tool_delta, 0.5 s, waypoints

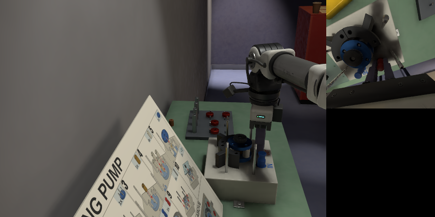R 221 421 701, 1 100 0, 34 0 94, 17. Base. Camera 1348, -2 40 92, 100 5 0

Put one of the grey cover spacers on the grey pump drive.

R500500491501500501515 B499500500
